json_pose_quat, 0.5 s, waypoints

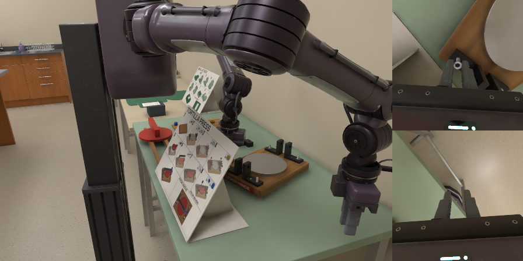R 463 -422 968, -1 0 -100, -34 -94 0, 22. L 330 60 898, -1 1 -100, 89 -46 -1, 14. Base. Camera 64 -868 1396, 14 92 -37, 99 -16 -2
{"right": {"position": [0.463, -0.422, 0.968], "rotation": [0.001, -0.985, 0.175, 0.003], "gripper": 0.022}, "left": {"position": [0.330, 0.060, 0.898], "rotation": [0.004, -0.855, -0.519, 0.001], "gripper": 0.014}, "base": [0.000, 0.000, 0.000]}

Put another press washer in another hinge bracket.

{"left": {"position": [0.331, 0.061, 0.885], "rotation": [-0.001, -0.855, -0.519, 0.000], "gripper": 0.009}}
